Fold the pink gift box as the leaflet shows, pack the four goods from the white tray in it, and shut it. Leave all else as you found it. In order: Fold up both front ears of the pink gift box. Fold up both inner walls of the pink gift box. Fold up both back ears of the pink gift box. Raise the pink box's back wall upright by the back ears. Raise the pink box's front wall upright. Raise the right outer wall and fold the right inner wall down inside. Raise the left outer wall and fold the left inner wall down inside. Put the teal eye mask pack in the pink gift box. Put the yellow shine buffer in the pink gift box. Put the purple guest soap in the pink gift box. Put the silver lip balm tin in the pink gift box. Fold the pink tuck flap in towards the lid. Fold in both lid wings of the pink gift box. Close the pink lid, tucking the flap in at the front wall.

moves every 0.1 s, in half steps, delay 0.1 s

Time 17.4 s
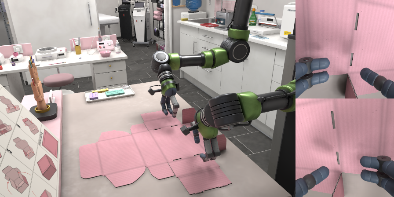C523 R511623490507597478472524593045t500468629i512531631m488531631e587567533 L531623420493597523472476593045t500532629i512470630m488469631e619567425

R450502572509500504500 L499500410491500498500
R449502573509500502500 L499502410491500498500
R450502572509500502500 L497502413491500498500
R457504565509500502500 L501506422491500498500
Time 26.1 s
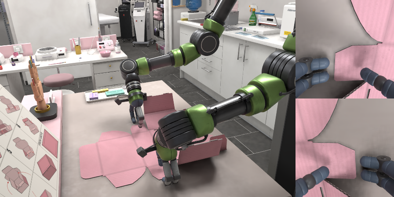C523 R478631484504599485472515595045t500468629i512530631m488531631e553555526 L501631407496599515473484595045t500532629i512470631m488470631e586555412

R509502484 L498502519
R510500481 L497498521502500500500
R509488484493500497500 L498486517506500501500
R505472487489500496500 L497472513511500504500
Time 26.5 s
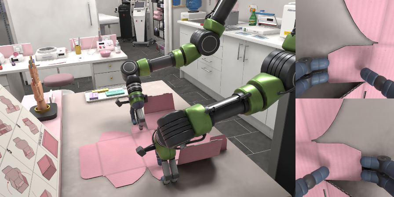C523 R479631481504599485472516595047t500468629i512532631m488532631e553556525 L500631409496599516472484595047t500532629i512467631m488468631e585555413

R506460489485500495500i500498499m500498499 L498460511515500505500i500502499
R506454489481500496500m500496498 L499454513520500506500i500504499m500504499
R509454486478500495500i500495498m500494498 L500454516522500505500i500506498m500506498
R510456481478500493500i500493498m500493498 L498456521522500507500i500507498m500507498
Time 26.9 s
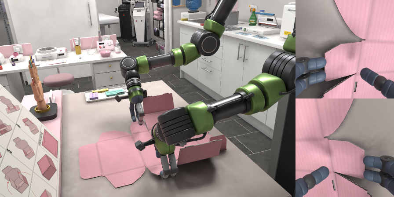C523 R479624479507596475473526593050t500468629i512535631m488535631e554556526 L499623411492596526473473592050t500532629i512465632m488465631e587556412

R511460475478500493500m500492498 L498460527522500505500i500508498m500508498
R512464471478500493500i500492499m500492499 L497466531522500505500i500508498
R515470466480500494500m500492499 L494472536519502504500i500507499m500507499
R516476462485498495500i500495500m500494500 L493478541517502504500i500505500m500505500
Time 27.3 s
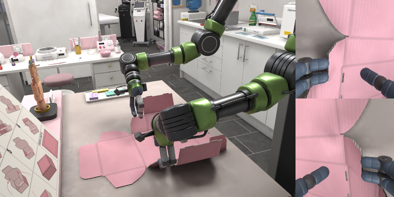C523 R480616475510592463475538589044t500468629i512529629m488529629e554556527 L498616415489592537474462589043t500532629i512472629m488472629e587556412

R517482457489498496500i500497501m500497501 L491482545m500502501
R517486457i500500502m500499502 L491486545509500502500i500500502m500500502
R517494457495500497500i500502502m500501502 L492494547m500498502
R517502457496500499500i500503502m500503502 L491502545504500501500i500497502m500497502
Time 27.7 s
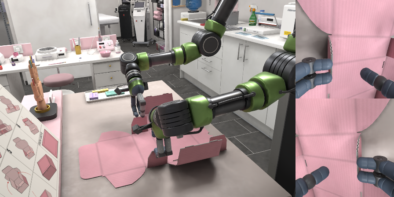C523 R482613468512591459474542587040t500468629i512525629m488525629e555557526 L496613422488590541475457587040t500532629i512474629m488475629e587556413

R516514460496500499500i500504502m500504502 L493514544i500496502m500496502
R516524462496500501500i500505502m500505502 L493524541505500503500i500495503m500495503
R513534466492500502500i500506503m500506503 L496534536506500507500i500494503m500494503
R510534471487500505500i500503500m500504501 L494534530508500510500m500498500
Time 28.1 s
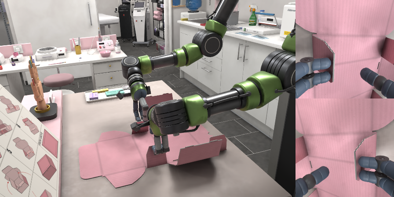C523 R485617460512589457474545586044t500468629i512530631m488530631e555557523 L494617430486589544476454586045t500532629i512470632m488470632e586556416

R510538479481500506500m500503501 L498538521511500514500m500499499
R510540488479500507500i500500499 L501540514514500515500i500500499
R507536494480500504500 L502534508514500515500
R504526499484500502500 L501526504513500512500
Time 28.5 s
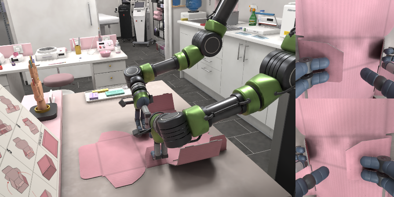C523 R486624457509584447473554580046t500468629i512531631m488531631e555556523 L493624433479584550481446582045t500532629i512469631m488470630e586556415

R502516500m500501500 L502516502
R502506502496500501500
Rm500501500
R502500500500500500500 Lm500498501
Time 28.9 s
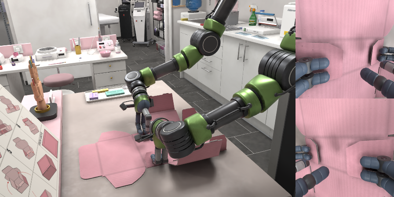C523 R486625457509582443473557578045t500468629i512531631m488530631e553555523 L493625433477582553482443580045t500532629i512469631m488471630e585555414

R500496502505500495500 L502496498498500492500
R497492507512500491500 L503490493493500487500
R494484518525500492500 L505484485484500481500
R492480528534500499500 L507480476475500481500m500498501
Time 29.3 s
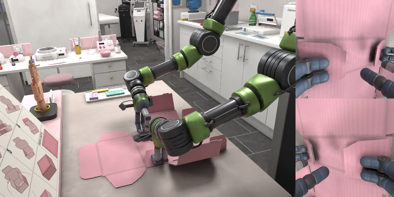C523 R485625458512585450475552582045t500468629i512531631m488531631e552555523 L493625432483585549478448583045t500532629i512469631m488470631e584555415

R494482536542500503500 L511486467467498481500
R495488540544500503500 L514492462464498483500
R498490537543498499500 L513500466461500482500
R501490533544496494500m500499499 L512504471463502482500m500501500
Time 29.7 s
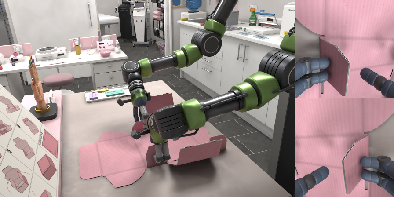C523 R484623465511595470474532591046t500468629i512531631m488531631e554556522 L495623426491594533473466590046t500532629i512469631m488469631e585556416

R503488530545496490500 L511506475463502480500m500501499
R504486526543496489500 L511508475465502479500
R505488523537496490500 L508506480469502482500
R504490518529498494500 L507502484477502487500
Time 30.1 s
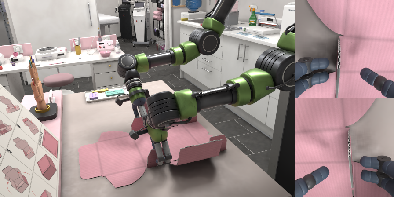C523 R484621471518598498473506596045t500468629i512531631m488531630e550553518 L497625420505599509472493596045t500532629i512469631m488470630e583555418

R505494511518498496500 L506500490486500491500
hold
hold
hold
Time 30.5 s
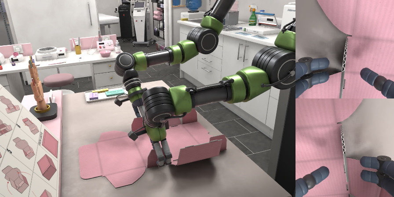C523 R485620473520598506472500596045t500468629i512531631m488531630e549552517 L498625419509600503472500596045t500532629i512469631m488470630e581554419

Rt500504500i500496500m500496500 Lt500496500i500504500m500504500
Rt500505500i500495500m500495500 Lt500495500i500505500m500505500
Rt500505500i500495500 Lt500495500i500505500m500505500
Rt500505500i500495500m500495500 Lt500495500i500505500m500505500
Rt500505500i500495500m500495500 Lt500495500i500505500m500505500
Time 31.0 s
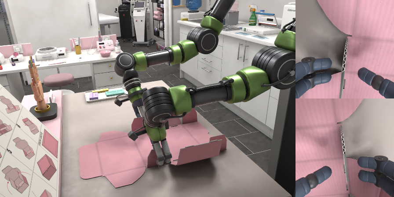C523 R485620472520598506472500596037t500473629i512526630m488526630e549552516 L498625419509600503472500596037t500527629i512473631m488474630e581554419

Rt500505500i500495500 Lt500495500i500505500m500505500
Rt500505500i500495500m500495500 Lt500495500i500505500m500505500
Rt500505500i500495500m500496500 Lt500495500i500505500m500505500
Rt500505500i500495500m500496500 Lt500495500i500505500m500505500
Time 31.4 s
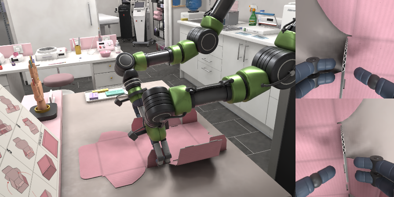C523 R485620472520598506472500596024t500479629i512520630m488521630e549552517 L498625419509600503472500596024t500521629i512480631m488480630e581554419

Rt500505500i500495500m500496500 Lt500495500i500505500m500505500
Rt500505500i500495500m500496500 Lt500495500i500505500m500505500
Rt500505500i500495500m500496500 Lt500495500i500505500m500505500
Rt500505500i500495500m500496500 Lt500495500i500505500m500505500
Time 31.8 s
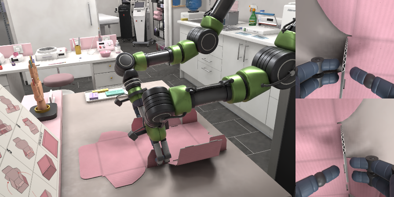C523 R485620472520598506472500596013t500485629i512514631m488516630e549552517 L498625419509600503472500596012t500515629i512486631m488486630e581554419

Rt500505500i500495500m500496500 Lt500495500i500505500m500505500
Rt500505500i500495500m500496500 Lt500495500i500505500m500505500
Rt500505500i500495500m500496500 Lt500495500i500505500m500505500
Rt500504500i500499500m500496500 Lt500499500i500505500m500501500
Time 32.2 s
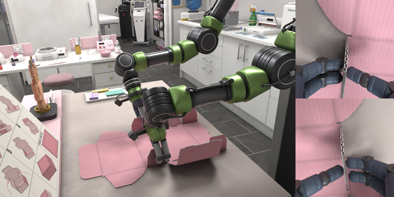C523 R485620472520598506472500596003t500491629i512509631m488512630e549552517 L498625419509600503472500596002t500509629i512491631m488491631e581554419

Rt500499500m500496501 Lt500496497i500503498m500503498
Rt500501499i500499499m500501500 L502500502t500492493i500506495m500506495
Rt500506496i500495497m500498498 Lt500488491i500508494m500508495
Rt500511493i500492496m500495496
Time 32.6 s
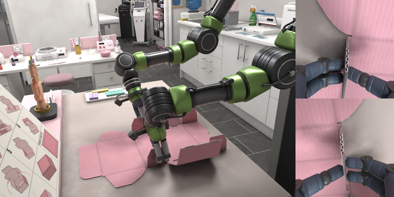C523 R485620472520598506472500596001t500491630i512509631m488510631e549552517 L498625419509600503472500596000t500508628i512493630m488492630e581554419

Rt500512491i500489494m500491495 Lm500508496
Rt500511492 Lt500490494
Rt500510493
hold
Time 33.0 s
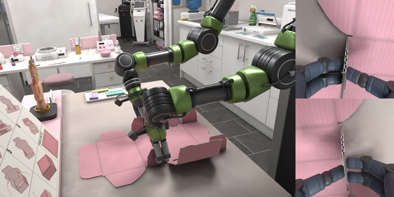C523 R485620473520598506472500596000t500494628i512508630m488509630e549552517 L498625419509600503472500596000t500507628i512492630m488492630e581554419

hold
R504500501497500507500 L502498500497500507500
R507502503495500513500 L503496497495500513500
R511502504493500522500 L508496500494500520500
R517500504490500529500 L511494502493500524500
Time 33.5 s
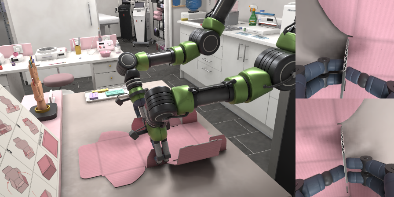C523 R485620473513599504472500596000t500494628i512508631m488509629e554555518 L498625418502600501472500596000t500507628i512492630m488492629e585556420

R519502504489500533500 L513494505492500526500
R519502504489500535500 L513492505492500528500
R519504504490500537500 L513494505492500528500
R521504503490500537500 L511494504492500528500
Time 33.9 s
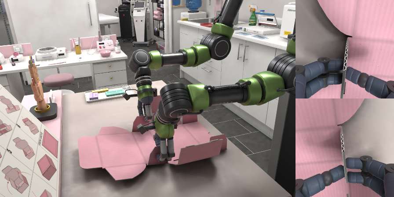C523 R487620473492600498472500596000t500494628i512508631m488509629e567562523 L500624419486599496472500596000t500507628i512492630m488492629e597562422

R521504503489500533500 L511496504492500528500
R522506505490500531500 L513494505492500528500
R520506506490500529500 L513496505493500524500t500491494i500509494
R520508506492500528500 L513496505494500518500
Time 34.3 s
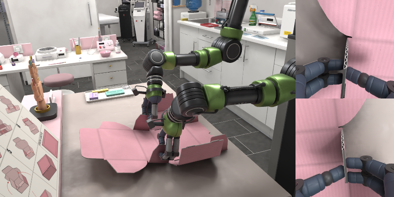C523 R489620474473596492472500596000t500494628i512508631m488509629e580566528 L501623419470595491472500596000t500507628i512492630m488492629e607565425

R520508506492500526500 L511498506
R520510506492500526500 L511498506
R520512506492500526500 L511498506500500500500
R520512506492500528500 L513500505502500498500
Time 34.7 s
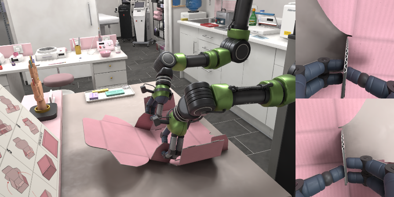C523 R491620474459590488472500596000t500494628i512508631m488509629e588567531 L503623420466593490472500596000t500507628i512492630m488492630e611566426

R522514505492500528500t500509495i500489493 L513502505
R522516505492500526500 L513502505501500496500
R520518506492500526500 L513504505
R519518504492498526500 L513504505501500496500
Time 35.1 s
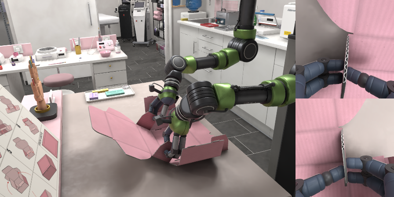C523 R494621475443580483472500596000t500494628i512508631m488509629e599568536 L505623421468594490472500596000t500507628i512492629m488492630e613566426

R517520504493498524500 L513506505
R517522504494500518500 L511506506501500496500
R515522505496500511500 L511508506501500496500i500509497m500509494
R515524505497500507500 L511508506
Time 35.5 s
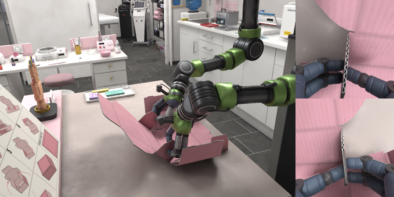C523 R496622475433572480472500596000t500494628i512509630m488509629e605568539 L507623421469595490471500596000t500507628i512492629m488492631e614567426

R515524505 L511510506501500496500
R515526505 L511510506
R513526503500498500500 L511510504502502500500
R513526503500498502500 L511512504499502504500t500492496i500509496m500510493
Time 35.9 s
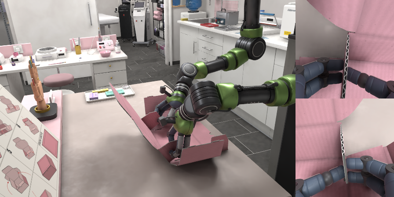C523 R498624476432570480472500596000t500494628i512509629m488509630e608567540 L509624422470595491472500596000t500506627i512492629m488492631e615567427

R511526502 L509510504499500504500
R508524500500500500500 L507510503499500504500
hold
hold
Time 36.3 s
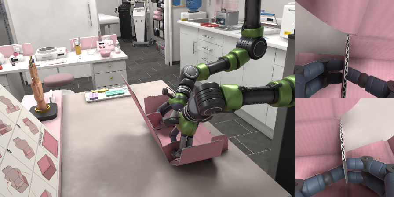C523 R499625476430569480472500596000t500494628i512509629m488509630e609567540 L510625423467594490472500596000t500507628i512492629m488492631e618567427

hold
R500512500t500506497i500491496m500493496
Rt500502499i500497499m500498499
Rt500499500i500501500m500501500 Li500509497m500511492
Rt500498500i500502500m500502500
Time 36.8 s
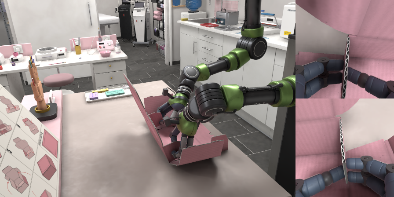C523 R499626476430569480472500596000t500494628i512509629m488509630e609567540 L510625423466594490472500596000t500507628i512492629m488492631e618567427

Rt500497500i500503500m500503500
Rt500496500i500504500m500505500
Rt500486500i500512500m500514500
Rt500487501i500510501m500516500
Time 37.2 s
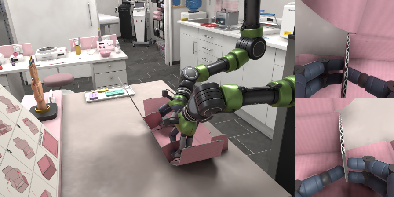C523 R499627476431570480472500596006t500489628i512513630m488513630e608567540 L510625422466594490472500596000t500507628i512492630m488492630e618567427

Rt500490501m500514500
Rm500510501
L505508503500500500500
R502494500m500503500 L507508503498500502500
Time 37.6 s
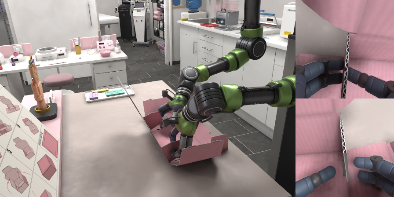C523 R499627476431570480472500596029t500478629i512522630m488527630e608567540 L510625422466594490472500596000t500507628i512492630m488492630e618567427

R502490502m500501500 L509510504497500507500
R502486502m500499500 L513512505496500511500
R502484502m500495500 L518514506497500515500
R513482505m500494500 L518514506496502517500
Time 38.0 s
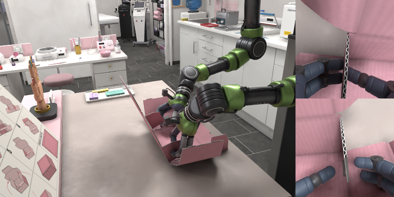C523 R499626476431570480472500596031t500477629i512522630m488529630e609567540 L510625423462592488472501596000t500507628i512492630m488492630e622568428

R529482510m500494500 L515516505496502519500t500493497i500509496m500511492
R551478519498500502500 L513516503496500517500
R569474524495498503500 L513518503495500515500
R582482527492494508500 L511518504496500511500
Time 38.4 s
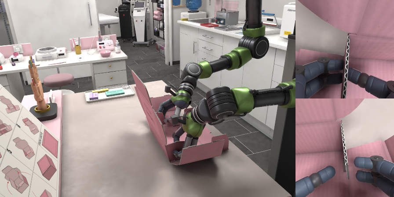C523 R503623478431569479472500596028t500477629i512522630m488523630e613566542 L512626423452587486472500596000t500507628i512492630m488492630e628568429

R586492528486488511500 L511518504497500507500
R586502528483484516500 L509516502
R581504525482484518500
R561502517482486522500
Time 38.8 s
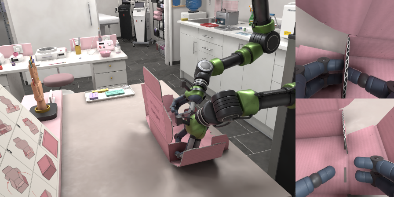C523 R520621483428562468464506593027t500477629i512522630m488522630e632561549 L513627424447583484472501596000t500507628i512492630m488492630e631568430

R537500510481486527500
R520498506482486531500
R511498504483486533500
R507498503486488528500
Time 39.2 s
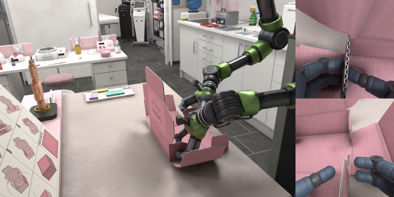C523 R527620485423546456455510589027t500477629i512522630m488522630e637559546 L513627424447583484472501596000t500507628i512492630m488492630e631568430

R504498501488492521500
R502498500495496513500
R502500500497498507500
R500500500
